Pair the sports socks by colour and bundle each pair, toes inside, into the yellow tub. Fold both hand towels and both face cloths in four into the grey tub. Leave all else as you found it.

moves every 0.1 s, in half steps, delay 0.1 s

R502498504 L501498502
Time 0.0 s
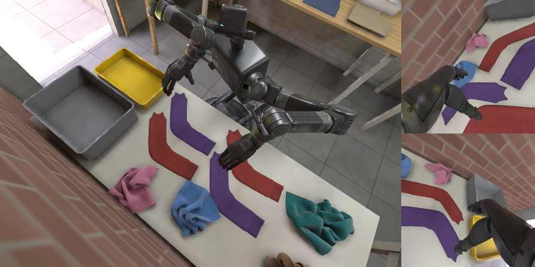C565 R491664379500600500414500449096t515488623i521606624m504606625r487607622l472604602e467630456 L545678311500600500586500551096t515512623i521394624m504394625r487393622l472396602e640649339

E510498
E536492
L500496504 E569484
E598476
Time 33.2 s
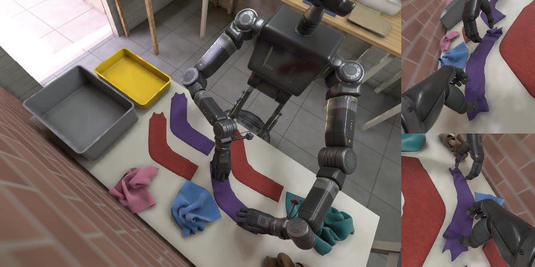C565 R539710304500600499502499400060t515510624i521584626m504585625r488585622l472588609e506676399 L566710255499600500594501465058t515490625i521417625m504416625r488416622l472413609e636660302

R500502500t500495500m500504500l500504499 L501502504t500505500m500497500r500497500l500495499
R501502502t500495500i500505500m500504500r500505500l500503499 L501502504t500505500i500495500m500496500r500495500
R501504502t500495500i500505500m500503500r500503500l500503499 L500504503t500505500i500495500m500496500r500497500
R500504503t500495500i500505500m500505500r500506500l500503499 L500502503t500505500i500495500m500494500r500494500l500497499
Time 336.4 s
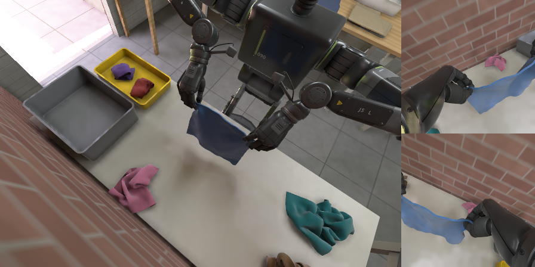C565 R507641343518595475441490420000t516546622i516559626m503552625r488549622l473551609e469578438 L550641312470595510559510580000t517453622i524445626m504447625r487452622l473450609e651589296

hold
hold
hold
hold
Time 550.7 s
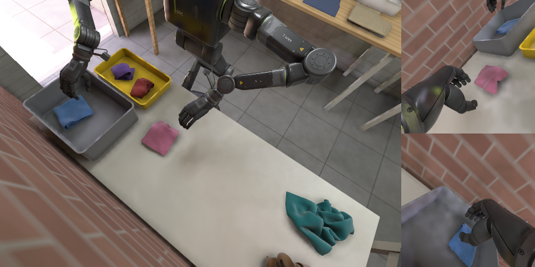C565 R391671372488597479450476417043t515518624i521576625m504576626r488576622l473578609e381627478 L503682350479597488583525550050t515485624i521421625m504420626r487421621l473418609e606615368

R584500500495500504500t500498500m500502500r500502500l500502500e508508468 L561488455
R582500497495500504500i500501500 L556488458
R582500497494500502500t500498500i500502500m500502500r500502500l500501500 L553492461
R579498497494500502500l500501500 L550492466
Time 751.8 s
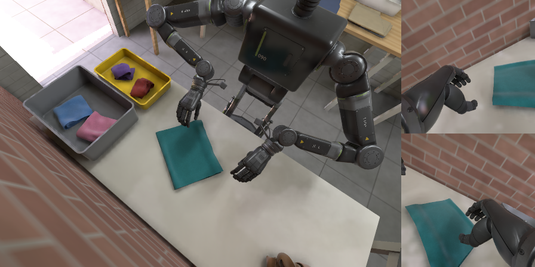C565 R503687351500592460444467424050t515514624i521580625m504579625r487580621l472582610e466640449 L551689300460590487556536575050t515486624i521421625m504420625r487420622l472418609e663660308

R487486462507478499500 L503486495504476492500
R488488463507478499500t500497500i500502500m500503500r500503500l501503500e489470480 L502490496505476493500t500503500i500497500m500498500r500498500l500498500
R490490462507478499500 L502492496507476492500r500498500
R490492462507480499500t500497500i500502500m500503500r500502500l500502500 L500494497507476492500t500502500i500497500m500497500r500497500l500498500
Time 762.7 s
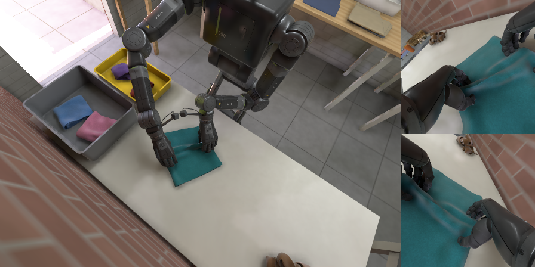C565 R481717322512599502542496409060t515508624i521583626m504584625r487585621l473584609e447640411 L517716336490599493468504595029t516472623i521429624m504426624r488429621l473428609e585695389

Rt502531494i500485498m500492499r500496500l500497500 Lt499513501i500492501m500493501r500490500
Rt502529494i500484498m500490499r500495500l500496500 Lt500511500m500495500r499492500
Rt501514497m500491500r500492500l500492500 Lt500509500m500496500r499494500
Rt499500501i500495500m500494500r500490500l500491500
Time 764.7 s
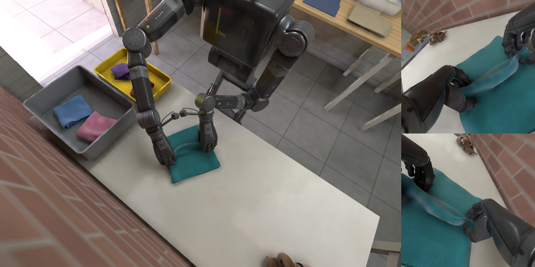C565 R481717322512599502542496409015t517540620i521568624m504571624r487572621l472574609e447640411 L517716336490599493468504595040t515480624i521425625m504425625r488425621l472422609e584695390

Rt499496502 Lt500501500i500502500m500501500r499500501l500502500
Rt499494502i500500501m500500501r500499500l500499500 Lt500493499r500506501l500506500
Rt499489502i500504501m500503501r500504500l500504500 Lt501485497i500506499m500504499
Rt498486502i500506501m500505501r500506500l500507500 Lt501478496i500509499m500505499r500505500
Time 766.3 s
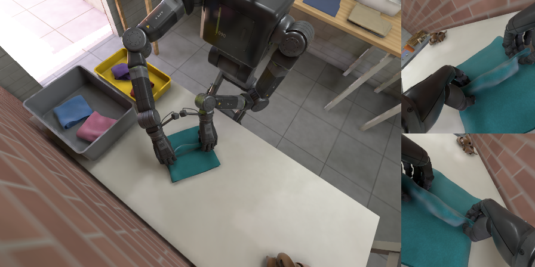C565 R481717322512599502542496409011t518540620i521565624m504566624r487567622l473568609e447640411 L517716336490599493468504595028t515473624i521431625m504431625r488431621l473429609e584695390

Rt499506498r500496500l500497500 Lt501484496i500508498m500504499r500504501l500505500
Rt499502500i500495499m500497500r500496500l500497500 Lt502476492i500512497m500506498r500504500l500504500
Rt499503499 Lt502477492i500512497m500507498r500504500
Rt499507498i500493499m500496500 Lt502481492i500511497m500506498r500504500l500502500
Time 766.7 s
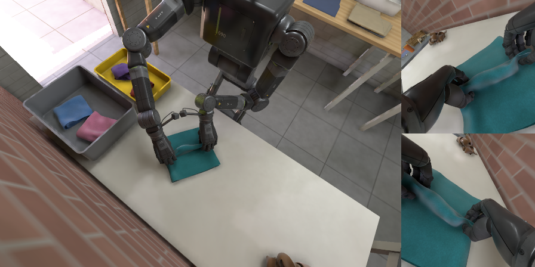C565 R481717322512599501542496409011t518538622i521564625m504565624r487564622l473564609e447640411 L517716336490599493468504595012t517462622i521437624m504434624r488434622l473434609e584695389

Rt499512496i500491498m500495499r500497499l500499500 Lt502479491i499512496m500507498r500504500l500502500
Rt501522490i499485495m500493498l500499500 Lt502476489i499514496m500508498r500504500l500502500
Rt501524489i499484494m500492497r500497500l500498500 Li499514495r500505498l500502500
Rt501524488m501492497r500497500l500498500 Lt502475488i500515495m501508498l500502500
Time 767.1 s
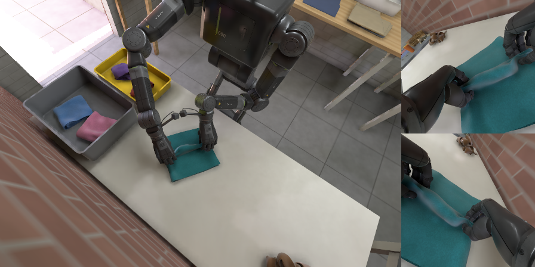C565 R481717322512599501542496409007t518541621i521563625m504563624r487562622l473563609e447640411 L517716336490599493468504595009t517460622i521438624m504436624r488436622l473436609e584695389

Ri500484494m501492497 Lt502474487i500516494m501509497l500502500
Rt501523488i500483494m501491497r500497500l500499500 Ll500502500
Rl500499500 Lm500509497
Rt501524488r500497499l500499500
Ri499483494m500491497r500497499l500499500
Li498517494l500501500
Ri499482494r501497500l500499500 Lt502474487
Rm500491497
Rt501525488r500496499 Li500517494
Ri499482493m501490496l500499500
Rt501526487 Lm501509497
Ri500481493r501496499l500499500 Lt502473487
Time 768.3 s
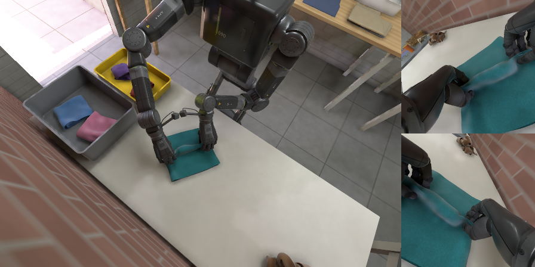C565 R481716322512599501542496409005t518542622i520562625m504562625r487559622l472559609e447640411 L517716336490599493468504595007t517460622i521438624m504437625r487438621l473440609e585695389

hold
Ll500501500
R500500503r501494498 L502502503t502473486m500510496r500502500
R500486503 L502486503i499518494
R500470503 L501470502
R498456501m500490496r500495498l500499500 L501458502r501503499
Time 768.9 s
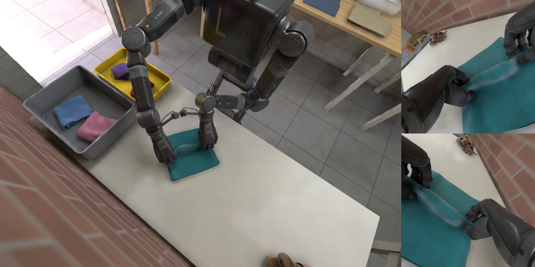C565 R481715322512599502542497409005t519542622i521562625m505561625r488558622l472558609e447639412 L517715336490599493468503595007t517460622i521439625m504438625r487438621l473441609e584695389

R501452502r500495498e486460501 L501454502t502472486r501503499l500501500
R501452502e487462500 L501454502i499518493m501510496
R500454500 L503454500
R498456501500502500500r501495498 L502454499e485494481
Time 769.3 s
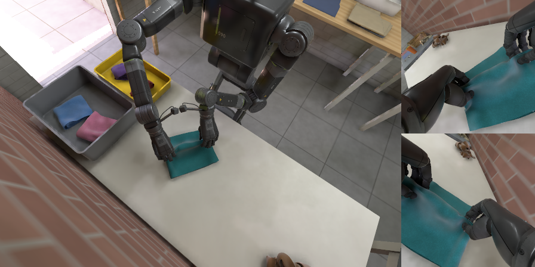C565 R481706322512599502542497409005t519542622i521562625m504561625r487557622l472557609e444632412 L517706336490599493468503595007t517461623i521439625m504438625r488438621l473442609e581694388

R498452501m500490496 L500454497500502500500t502471485
R497452500499504498500 L501454494497504500500
R497452500496506498500t501527486 L501452492496506498500
R494454499496508498500i499480492 L500452490496508498500
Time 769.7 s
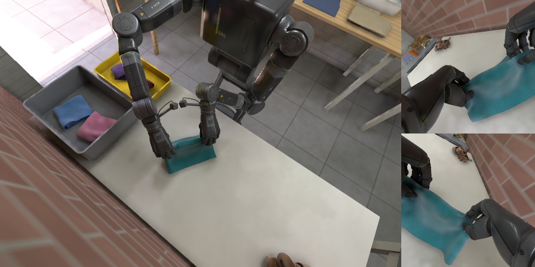C565 R481697322513599501539496408005t519541622i521562626m504561625r488556622l472557609e442627413 L517697335490599492470504595007t517461623i521439625m504439625r488438621l473442609e578693384

R492452499496510498500 L497454487496510498500e479494489
R492454499496512498500 L496456485494510499500e478494494
R492454499494512499500 L496456485494510499500e477492493
R490458500496510501500 L496456485494510499500e479492489
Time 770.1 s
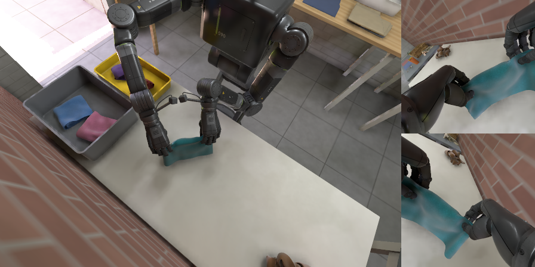C565 R479687321514599496533492406005t519542622i522562626m504561625r488556622l472557609e439621415 L516687332490599490477508597007t518460623i521439625m504439625r488438621l473442609e574691381

R490460500497510500500 L493460485497512500500e477490487
R490460500497512500500 L490460487497512500500e478488484
R490460503497514500500 L489462489497512500500e478488484
R486464505497514500500e494464512 L486462488497514500500e477488483
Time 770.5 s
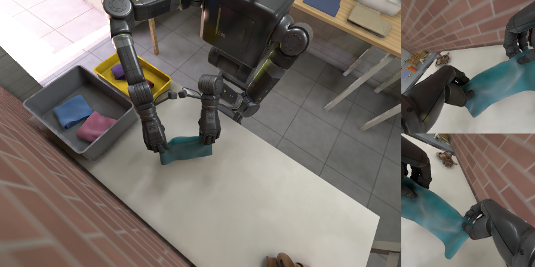C565 R476679320514599493525490404005t519542622i523562626m504561625r488556622l472557609e437614417 L514679328490599488485510598007t518460623i521439625m505439625r488439621l473442609e569689378

R485464507499514498500e494464512 L483464488498514501500
R482462509499514498500e493468513 L479464489498514501500
R480462510497516500500 L477464490497516500500
R477466513498518501500 L474464490497518500500e483482468
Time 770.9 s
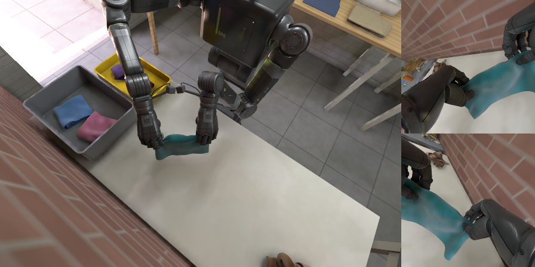C565 R473672322514599490515488402005t518542622i523562626m504561625r488557622l472557609e435607420 L510672326489599488495511599006t518460623i521439625m505439625r488439621l473442609e564686374

R475466514498518501500 L471464489497518502500e486478463
R473466514498520501500 L469466489498520501500e487476457
R471466518498520501500 L467468490498520501500r500502500e490474455
R469466519500522500500 L465466491498522501500e491470452
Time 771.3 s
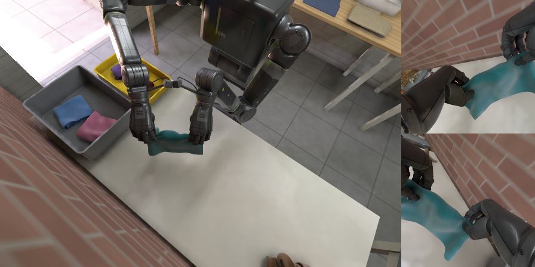C565 R467665324512598487501487401005t518542622i523562626m504561625r488557622l472557609e433601425 L503665323487598488509513599006t519460623i521439625m505439625r488439621l473442609e561682366

R466468518500522500500 L463466491498522501500e492470453
R466470521498522501500 L460468491498522501500r500503499e485470464
R462470522498524501500 L455470491498524501500e480472475
R461470525498524501500 L454472493498526501500e484470472
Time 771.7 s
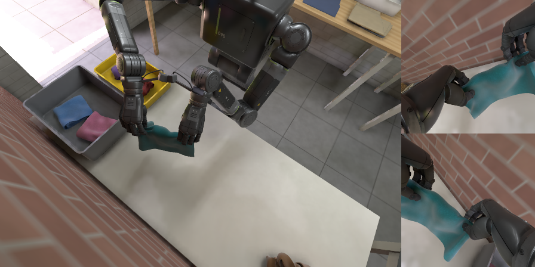C565 R459659328509598484486486402005t517542622i523562626m504561625r488557622l472557609e431597431 L495659321485598489524514596006t520460623i521439625m505440625r488441621l473442609e559675357

R461470525500526500500 L453472491498526501500e491464462
R458472525500526500500m500489496 L451472489498526501500e496458452
R458472525500526500500 L449472489500526503500e500452447
R455476527500528500500l500499500 L449474489501528502500t499472485e502448448
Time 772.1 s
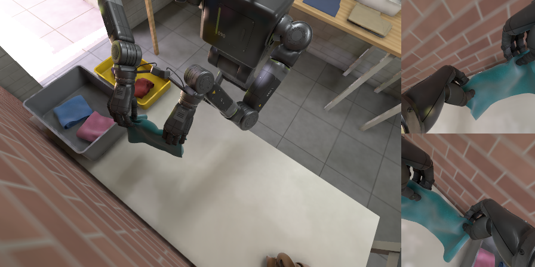C565 R449653333507598482468485406005t516541622i523561625m503561625r488557622l472557609e429594437 L484654319484598491542515590005t521460623i520439625m505440625r488442620l473442609e556668350

R458476525498528501500t503528486 L450476491501526502500i500519493e502448453
R473484518501518502500 L471484495500516503500e502466470
L492492499
L503498500t498471485l500501500
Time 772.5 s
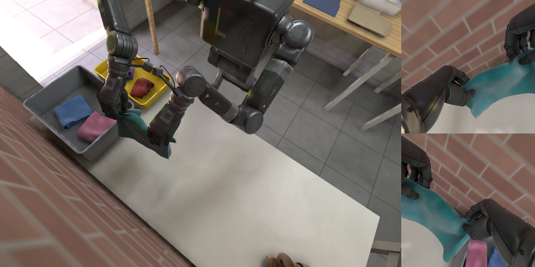C565 R442650337504598482454485413005t516541622i523561625m503560625r488557622l472556609e428592442 L475650317482598494554515583005t522460623i522439625m505440625r488442620l473442609e557658341

Rm501489495 L504498499500500500500
Lm500509496
hold
hold
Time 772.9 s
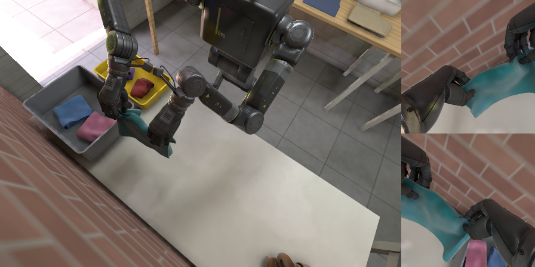C565 R442650336504598482454486412005t516541622i523561625m503560625r488557622l472556609e428592442 L475650317482598494554515583005t522460623i522439625m505440625r488442620l473443609e557658340

hold
hold
hold
hold
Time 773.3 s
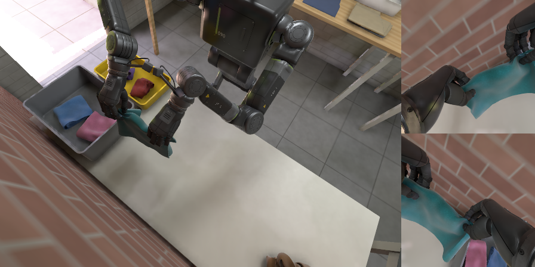C565 R442650336504598482454486412005t516541622i523561625m503560625r488557622l472556609e428592442 L475650317482598494554515583005t522460623i522439625m504440625r488442620l473443609e557658340

hold
hold
hold
hold
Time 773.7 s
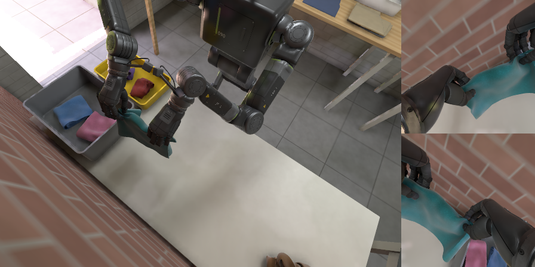C565 R442650336504598482454486412005t516541622i523561625m503560625r488557622l472556609e428592442 L475650317482598494554515583005t522460623i522439625m504440625r488442620l473443609e557658340

hold
hold
hold
hold
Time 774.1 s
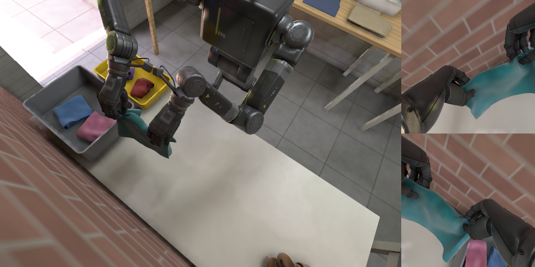C565 R442650336504598482454486412005t516541622i523561625m503560625r488557622l472556609e428592442 L475650317482598494554515583005t522460623i522439625m504440625r488442620l473443609e557658340

hold
hold
hold
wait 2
B500495499
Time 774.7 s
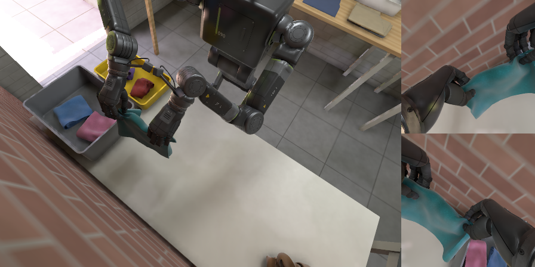C565 R442650336504598482454486412005t516541622i523561625m503560625r488557622l472556609e428592442 L475650317482598494554515583005t522460623i522439625m504440625r488442620l473443609e557658340

B500487498
B501477497
B501468496
B502459495
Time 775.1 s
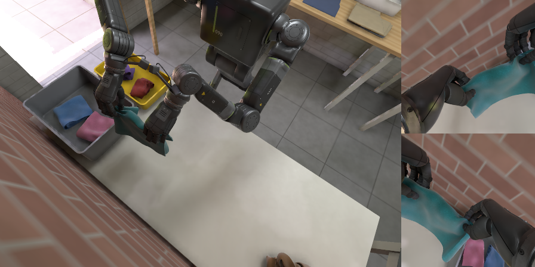C565 R437650340503598482454486413005t516541622i523561625m503560625r488557622l472556609e425592445 L470650320481598495555515582005t522460623i522439625m504440625r488442620l473443609e553658343

B502452494
B502446493
B501442493
B501439492
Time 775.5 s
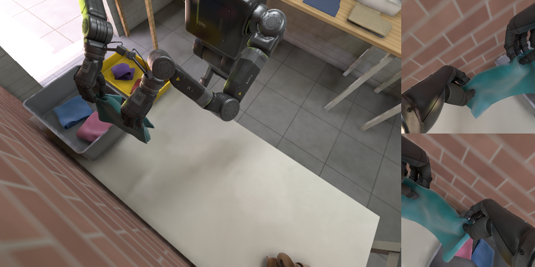C565 R417650354503598482452486414005t516541623i523561625m503560625r488557622l472556609e409592458 L450650334482598495556515581005t522460623i522439625m504440625r488442620l473443609e535658354

B502438492
B502439492
B502440493
B502443493
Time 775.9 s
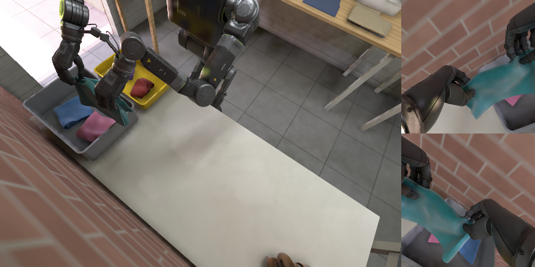C565 R394650373503598482450486415005t516541623i523561625m503560625r488557622l472556609e388592476 L426650351482598495558515580005t522460623i522439625m504440625r488442620l473443609e512658369

B502447493
B501455494
R507496499498500501500 B501462495
B501471496
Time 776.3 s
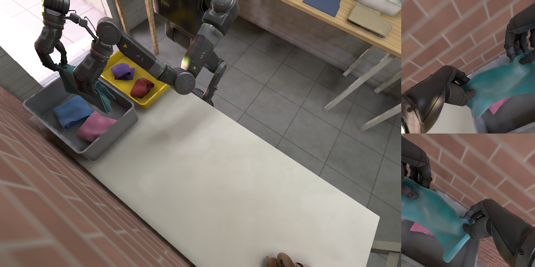C565 R375650388503598482448486416005t516541623i523561625m503560625r488557622l472556609e371592492 L407650366482598495560515579005t522460623i522439625m504440625r488442620l473443609e493658382

B501480497
B500489499
hold
hold
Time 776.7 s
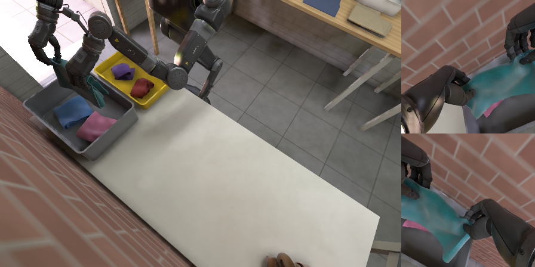C565 R369650393502598481448485416005t516541623i523561625m503560625r488557622l472556609e364592498 L401650371482598495560515578005t522460623i522439625m504440625r488442620l473443609e485658388

hold
hold
hold
R500498503
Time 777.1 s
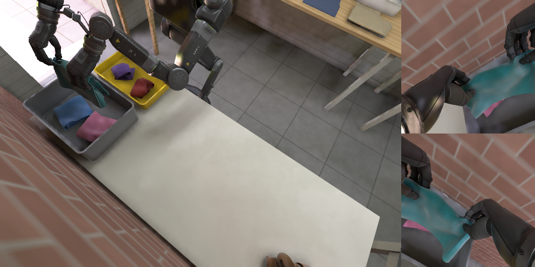C565 R370650393502598481448485416005t516541623i523561625m503560625r488557622l472556609e364592499 L401650370481598496560515578005t522460623i522439625m504440625r488442620l473443609e485658388

hold
hold
hold
L504498499
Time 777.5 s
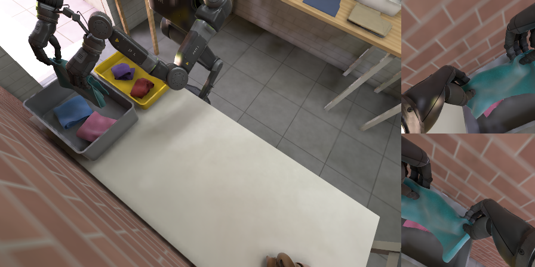C565 R369650393502598481448485416005t516541623i523561625m503560625r488557622l472556609e364592499 L401650371482598496560515578005t522460623i522439625m504440625r488442620l473443609e484658388

hold
hold
R495520494506502497500 L495522494504502496500e508492488
R487544488510502493500 L485544486509502492500e514484477
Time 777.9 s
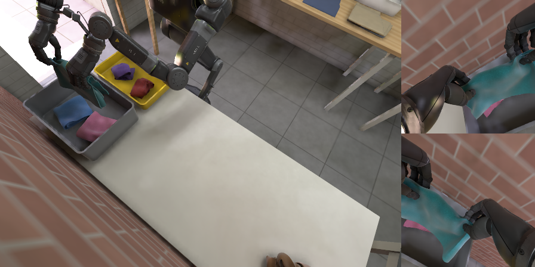C565 R369650393502598481448485416005t516541623i523561625m503560625r488557622l472556609e364592499 L401650371482598496560515578005t522460623i522439625m504440625r488442620l473443609e485658388

R484558485512502492500 L481556482510502491500e514480474
R484554488512504492500t504529485 L483552483512504492500e510482481
R486550491512504492500 L485550489512504492500e506484486
R489546494510502493500 L489546491510502491500e500490494
